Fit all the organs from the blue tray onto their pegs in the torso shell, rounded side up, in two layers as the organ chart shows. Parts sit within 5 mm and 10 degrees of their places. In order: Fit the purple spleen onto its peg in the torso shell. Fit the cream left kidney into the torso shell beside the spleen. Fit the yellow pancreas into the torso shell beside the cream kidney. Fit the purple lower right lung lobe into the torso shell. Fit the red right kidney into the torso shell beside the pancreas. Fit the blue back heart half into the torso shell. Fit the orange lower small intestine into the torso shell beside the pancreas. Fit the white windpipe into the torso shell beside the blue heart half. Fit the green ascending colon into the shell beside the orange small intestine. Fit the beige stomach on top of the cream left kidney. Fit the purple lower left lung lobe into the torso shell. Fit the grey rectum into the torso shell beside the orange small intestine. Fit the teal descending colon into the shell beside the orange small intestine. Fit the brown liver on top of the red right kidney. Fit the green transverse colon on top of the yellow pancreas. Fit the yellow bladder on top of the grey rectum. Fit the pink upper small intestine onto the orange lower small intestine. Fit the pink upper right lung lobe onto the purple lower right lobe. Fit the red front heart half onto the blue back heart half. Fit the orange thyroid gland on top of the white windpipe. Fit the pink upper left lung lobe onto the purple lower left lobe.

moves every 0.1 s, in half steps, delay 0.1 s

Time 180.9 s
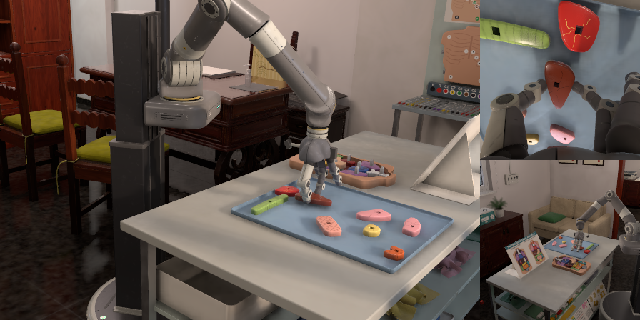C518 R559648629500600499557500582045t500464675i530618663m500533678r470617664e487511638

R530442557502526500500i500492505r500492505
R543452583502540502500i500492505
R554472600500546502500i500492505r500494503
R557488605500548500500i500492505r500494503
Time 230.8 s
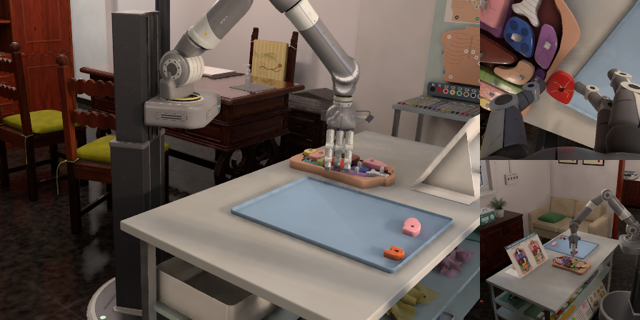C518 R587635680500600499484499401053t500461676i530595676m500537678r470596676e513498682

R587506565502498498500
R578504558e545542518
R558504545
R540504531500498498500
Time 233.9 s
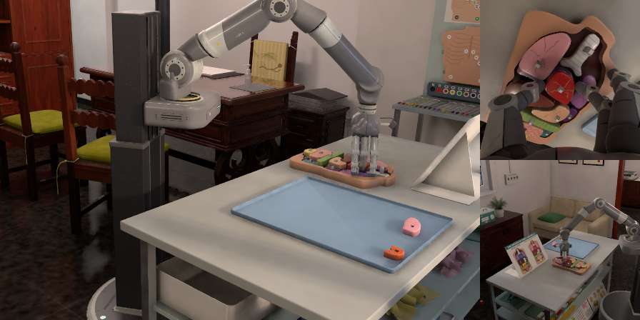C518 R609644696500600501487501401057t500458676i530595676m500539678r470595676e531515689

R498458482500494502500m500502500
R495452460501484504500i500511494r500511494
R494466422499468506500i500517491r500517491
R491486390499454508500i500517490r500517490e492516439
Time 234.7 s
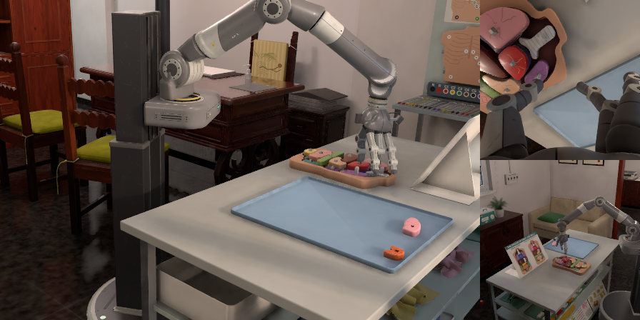C518 R607634666493600498528500404063t500456676i530619662m500542678r470618662e527516674

R489500374495448509500r500503497
R489500374493448507500
R489500376493448507500i500501499r500501499e492530457
R489498374493450507500
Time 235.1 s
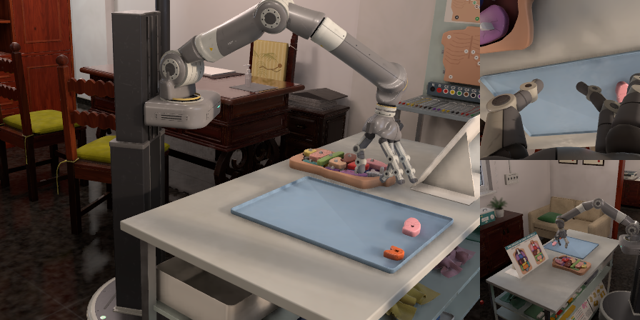C518 R605634639489599492564501423063t500456676i530624658m500542678r470624657e526522665

R489500374493450505500
R487500377490448503500
R487500377490448503500
R487500375490448503500
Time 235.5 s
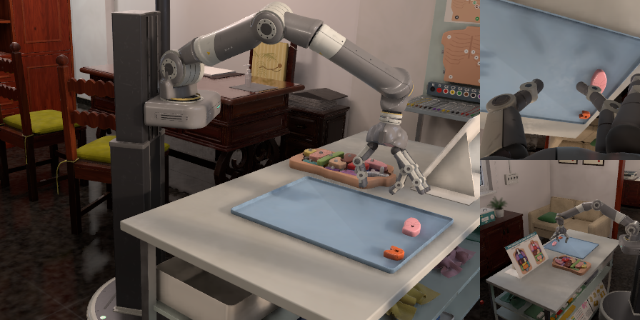C518 R603634611490598483588501453063t500456676i530625657m500542678r470624657e524529656

R489500376490448501500
R487500377490448499500
R487506377490450499500e471538449
R487514377490450497500
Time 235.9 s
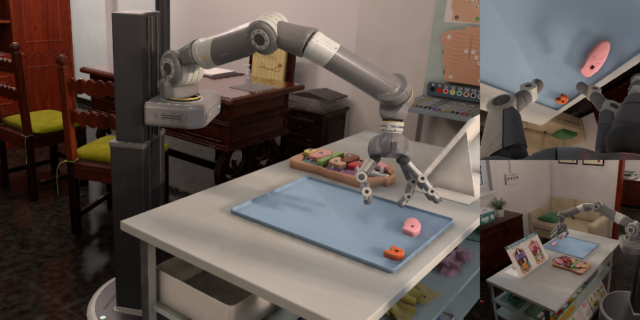C518 R600634583497596474600501492063t500456676i530625657m500542678r470624657e521535647

R489524384492452497500
R490526398492458497500
R494524422492468497500
R497518446494478497500
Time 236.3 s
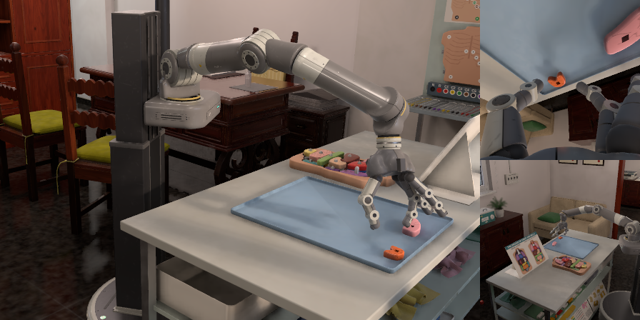C518 R598638558508595469596501527063t500456676i530625657m500542678r470624657e516548636

R500508472497488496500
hold
hold
R502498502498500500500
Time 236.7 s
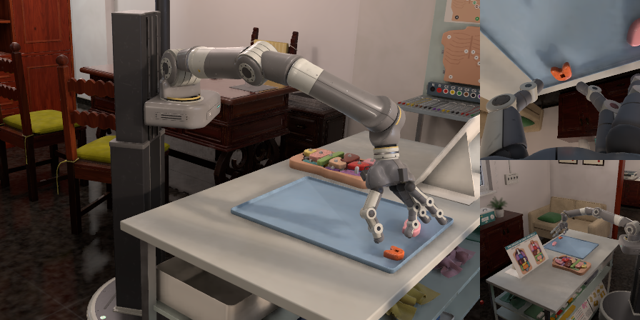C518 R598641550513594469593500537063t500456676i530625657m500542678r470624657e515554634

R500502500t500504500m500496500
R500510502t500508499i500498502m500489498r500498502
R502520502t500503500i500501500m500497500r500501500
R504524503t500510498i500498502m500487497r500498502
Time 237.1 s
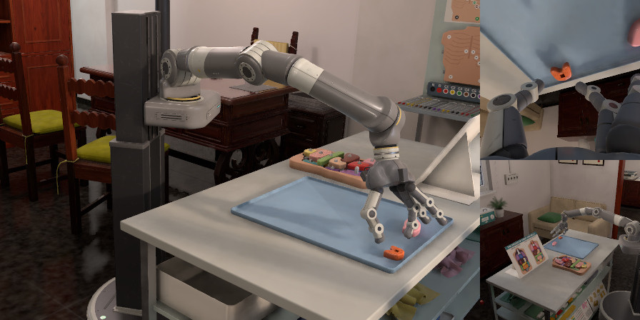C518 R598641550513594468593500537056t500459676i530624657m500538678r470624657e515554634

R503524504t500499500i500500499m500502501r500501500
R500526502
R500528500i500503497
R502522500i500503497
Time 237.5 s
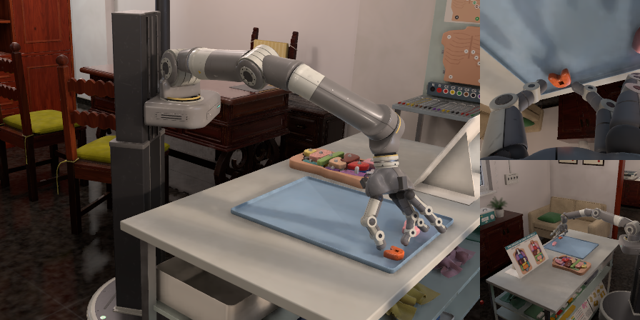C518 R598647551512594468593500537049t500462675i530621661m500535678r470624657e516558634

R500514500i500503497
R498508500i500503497m500501500
R500504500500502500500i500503497
R500500500i500503497
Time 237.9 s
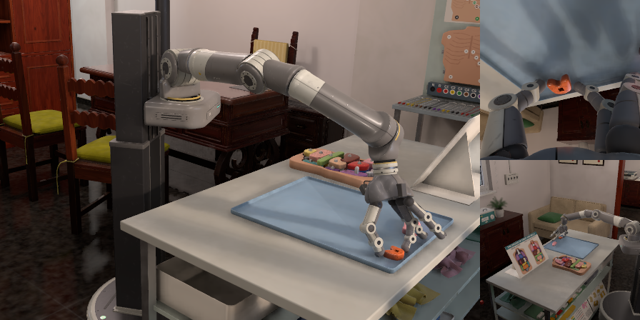C518 R598651551512594468593500537053t500460676i530619662m500537678r470624657e516560634

Ri500503497
Rt500504500i500507494m500496500
R500500500m500495500
R500502500t500505500m500495500
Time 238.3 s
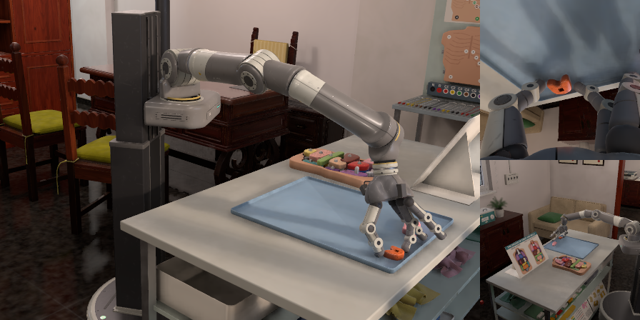C518 R598651551512594468593500536053t500461676i530618663m500537678r470624657e516560634

R500500500t500505500m500495500
Rt500499500m500495500
Rt500502500m500495499
Rt500507498i500497503m500488496r500494505
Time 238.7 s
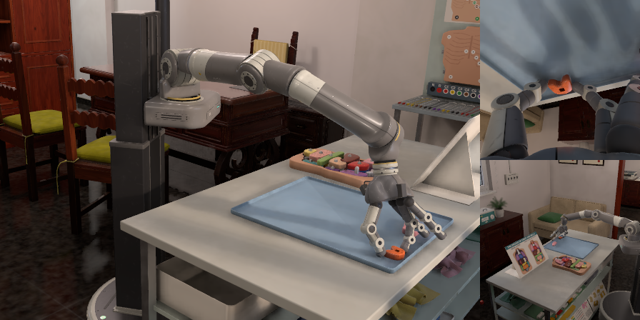C518 R598651551512594468593500536046t500464676i530625657m500533678r470624657e516560634

Rt500514497i500493506m500481494r500493506
R500494500t500514496i500491508m500481494r500492506
R500484502t500515496i500492506m500481494r500492506
R501474504500502500500i500492506m500480494r500492506
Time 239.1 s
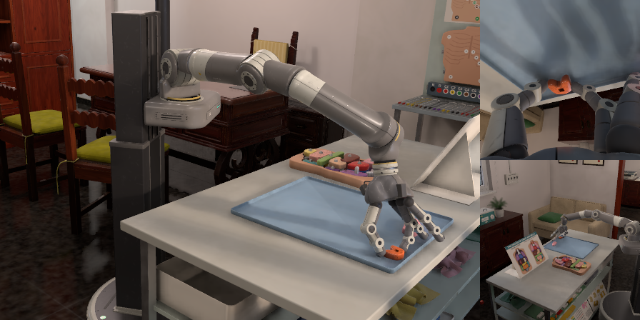C518 R598650551512594468593500536043t500465676i530619662m500531677r470618662e516560634

R500460514500508500500i500493505r500492505
R502446532500518500500r500492505
R503442566500538500500r500492505
R505450596500556500500r500492505
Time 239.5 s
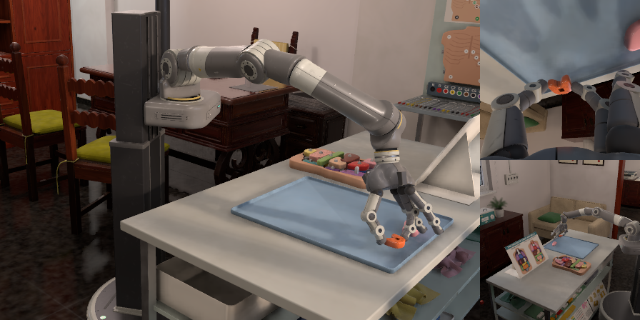C518 R598642554510594467595500530043t500465675i530607671m500531677r470608669e516551636

R507470612500566502500i500502499r500492504
R507488616500572502500r500493503
R512500617502574502500
R514500619502576502500r500496502
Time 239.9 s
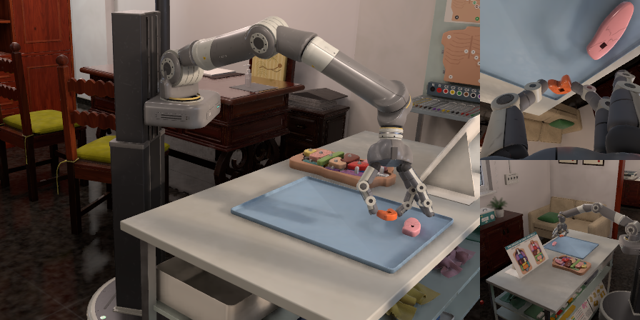C518 R599635577495594465598499483043t500465675i530607671m500531677r470598675e523537648

R516502619500576502500
R520502618500576502500
R522502618502576502500
R524504618502578502500
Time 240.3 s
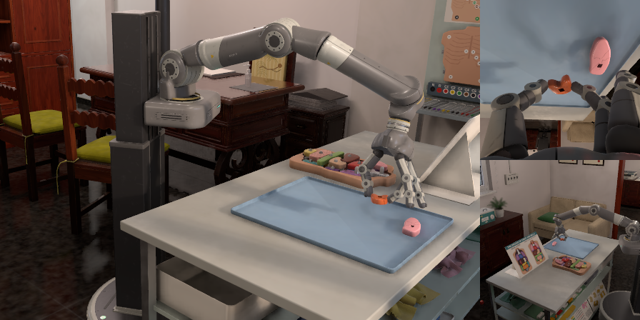C518 R602635602477594474573499432043t500465675i530608670m500531677r470594676e533539661

R526504616502578502500
R528504615502578500500
R529502613502580500500
R532502615502580500500
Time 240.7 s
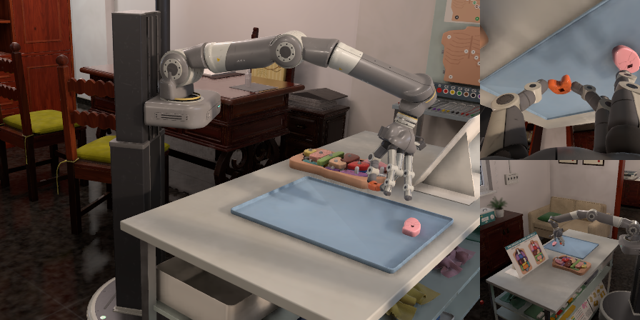C518 R607635628467594491522499403043t500465675i530608670m500531677r470594677e540549670

R533502613502580500500
R535502610502580500500
R538502606502580500500
R540504604504578499500
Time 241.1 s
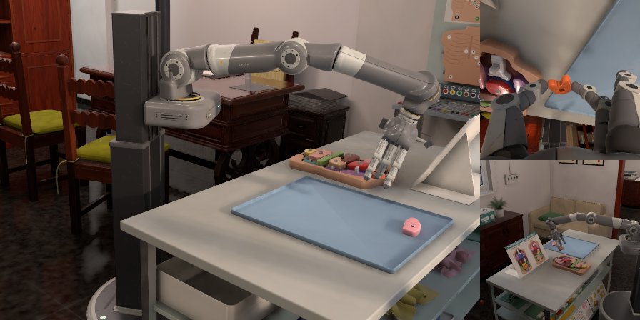C518 R614635653468594512462499408043t500465675i530608670m500531677r470594677e544554676

R539506598504574499500e502470528
R541504591502568498500e500460528
R534506572500556498500e497462521
R525504551502540498500
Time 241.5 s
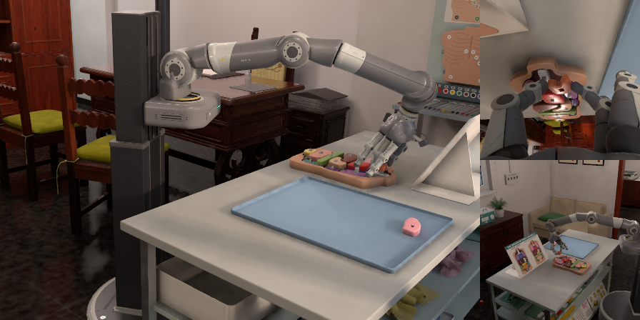C518 R623637674479594527419499442043t500465675i530608670m500531677r470594677e544549681

R513502524502522498500
hold
hold
R502500500
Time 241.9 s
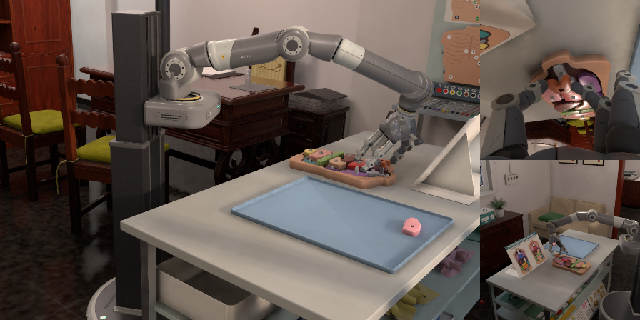C518 R626637681486594531409499459043t500465675i530608670m500531677r470594677e544545683

hold
Ri500503498m500480495r500507497
Rr500509496
Ri500503498r500509496
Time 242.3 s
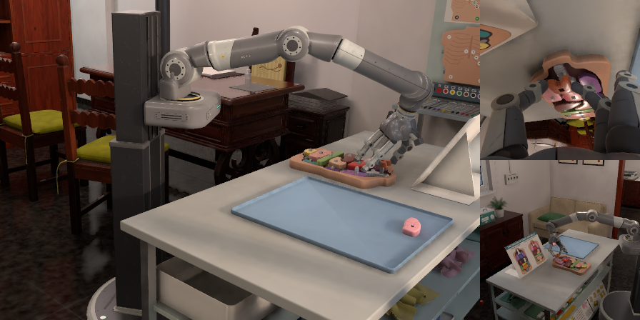C518 R626637681486594531409500459043t500465675i530609670m500531678r470596676e544545683

Ri500503498m500480494r500508495
Ri500503498r500508495
Ri500503498r500508495
Ri500503498r500508495
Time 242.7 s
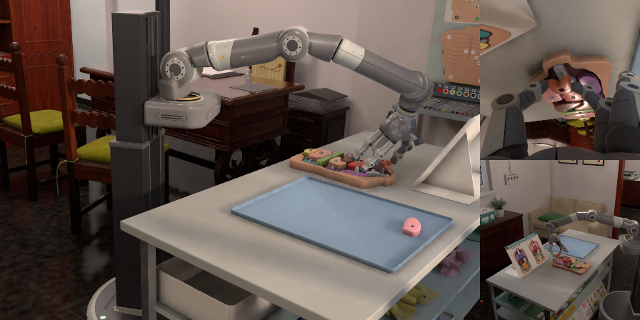C518 R626637681486594531409500459043t500465675i530612667m500531678r470607670e544545683

Ri500503498r500508494
hold
hold
R500502498
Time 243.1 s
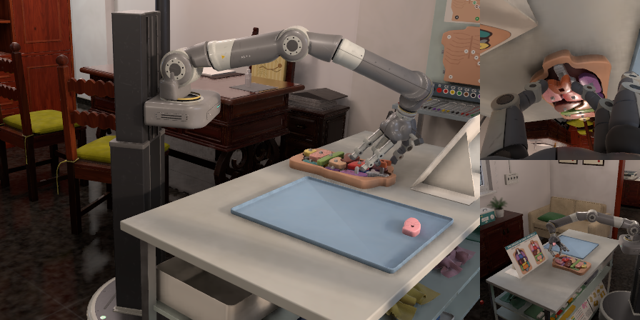C518 R626637681486594531409500459043t500465675i530615665m500531678r470616664e544545683

R502506498
R502508498
R502510500
R500512500
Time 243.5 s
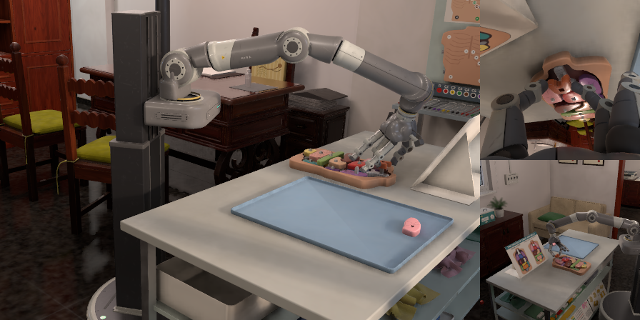C518 R627638681486594531409500459043t500465675i530615666m500531678r470618663e544546683

R500512500
R500512500
R500512500
R500514500
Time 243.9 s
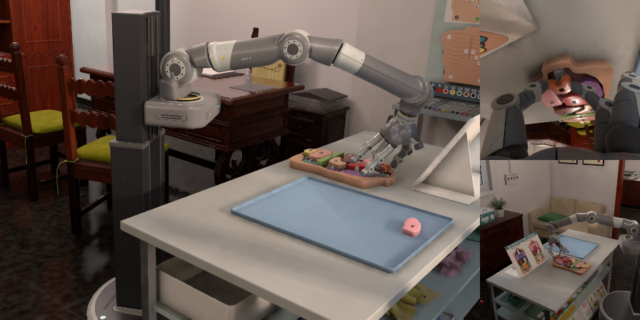C518 R627641681486594531409500459043t500465675i530615666m500531678r470618663e545548683

R500514500
R500512500
R500508500
hold
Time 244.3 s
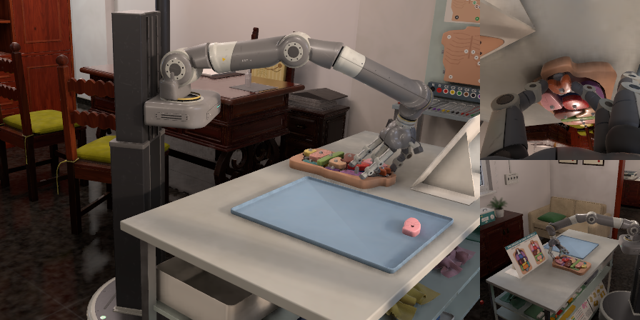C518 R627644681486594531409500459043t500465675i530615666m500531678r470618663e545550683

hold
hold
R500502500t500507498m500490497r500504497
Rt500499500i500501500m500499500r500501500
Rt500498500i500501500m500501500r500499501
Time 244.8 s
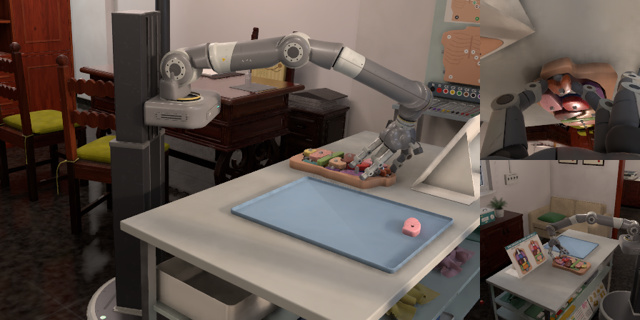C518 R627644681486594531409500459043t500465675i530615666m500531678r470618662e545550683

R500498500t500497500m500502500r500497502
R500488500m500503500r500499501
R498474498500496500500t500498500i500499501r500500499
R489458491500484498500t500499500i500501500m500502500r500501499
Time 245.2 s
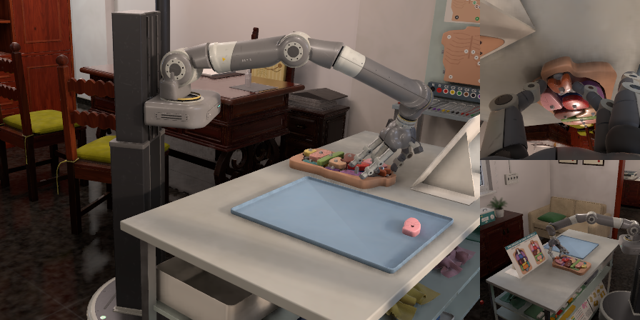C518 R627643681486594531409500458049t500462675i530615665m500535678r470618662e545549683

R480452483500468498500i500505496m500502500r500503497
R467466468500442500500i500507494r500506496
R458486455498420500500r500505496
R457498447498410500500i500505496
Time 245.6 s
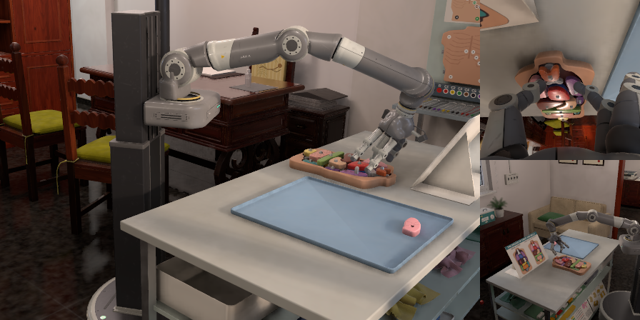C518 R621635675478594524428501431052t500461675i530619662m500537678r470622659e544545683

R456498443498404498500i500505496r500502498
R460500439498402498500i500505496
R465500436498402498500i500503497
R471502433498402498500e479454491
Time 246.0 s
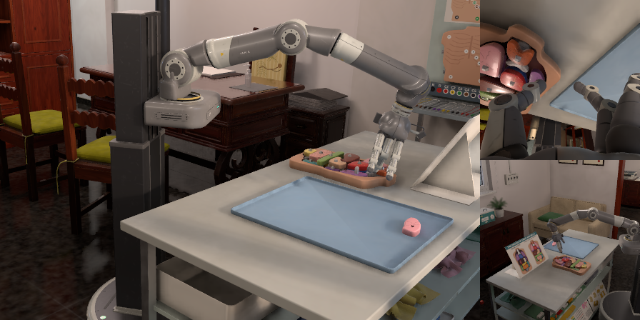C518 R613634664470595506483501401052t500461675i530623659m500537678r470624657e542540683

R475500431498402498500e474448483
R481498430500402498500
R486498427500402498500
R490500425500404498500
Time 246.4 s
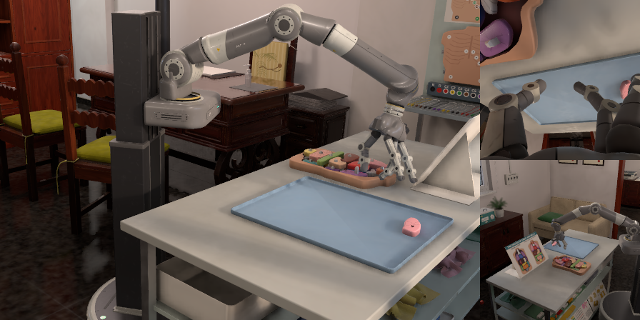C518 R608635646477596482563501422052t500461675i530625657m500537678r470625657e537529680

R496500422500404498500
R501500417502404498500
R507500414502404498500
R513502416502408498500e456498429
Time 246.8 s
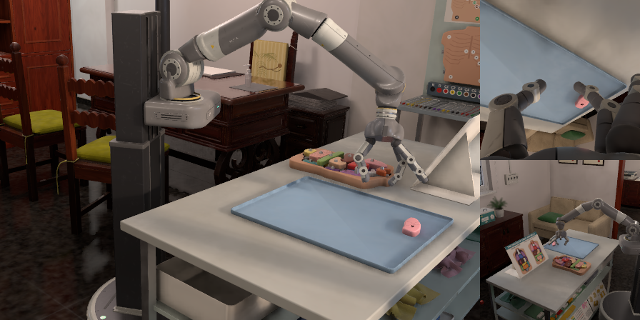C518 R608635631493596473597501476052t500461675i530625657m500537678r470625657e529521671

R515504419502416498500
R518508423502422498500e463528420
R520512427502428500500
R521516429502432500500
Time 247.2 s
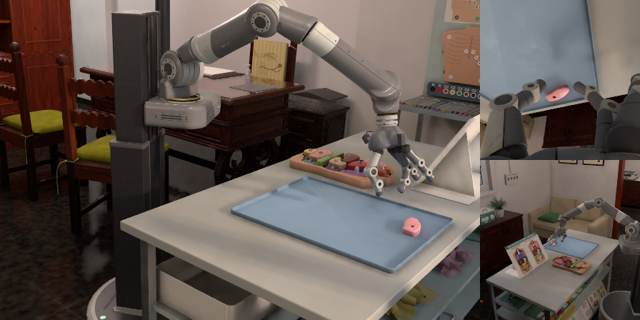C518 R612636611512597477588500548052t500461675i530625657m500537678r470625657e520523655

R523516434502438498500
R524514438500442498500
R524512440500444500500
R525512444500448500500
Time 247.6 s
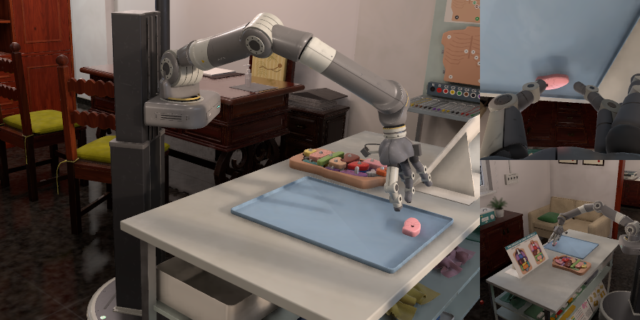C518 R618639597521597486556500583052t500461675i530625657m500537678r470625657e517536643

R522512451500456500500
R516508466500470500500
hold
R502500498498498498500
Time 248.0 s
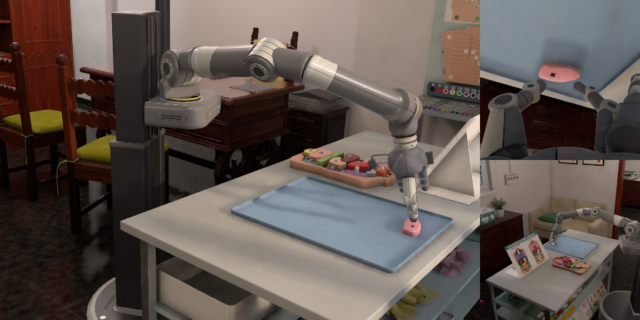C518 R622641589523597494531499595052t500461675i530625657m500537678r470625657e521553640

hold
hold
R502510500500500500500t500491501m500509500
R502518500t500482501m500517500
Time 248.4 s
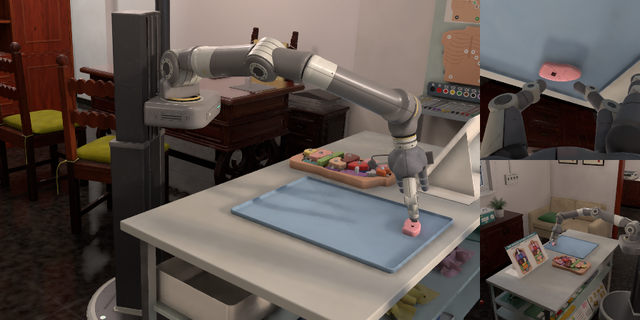C518 R622641588523597493531500595052t500461675i530625657m500537678r470625657e521553640

R502522500500498500500t500476500m500524500
R502520498t500481500
R500524500
R500526502
